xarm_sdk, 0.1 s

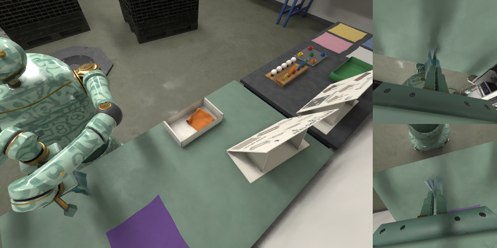R 419 -26 199, 0 1 -100, 1 100 1, 8. L 504 -26 192, -33 0 -94, 1 -100 0, 4. Base. Camera 873 207 818, -45 35 -82, 61 79 0
right.set_servo_cartesian([419.1, -26.1, 198.7, 179.5, 0.0, 179.6])
right.set_gripper_position(59)
left.set_servo_cartesian([503.8, -25.5, 191.9, -179.8, 19.3, 0.4])
left.set_gripper_position(32)
base.move(0.0, 0.0, 0.0)

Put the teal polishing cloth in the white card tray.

right.set_servo_cartesian([418.8, -25.0, 198.8, 179.6, 0.0, 179.6])
right.set_gripper_position(63)
left.set_servo_cartesian([504.0, -24.4, 191.9, -179.9, 19.2, 0.4])
left.set_gripper_position(0)
base.move(0.0, 39.2, 0.0)
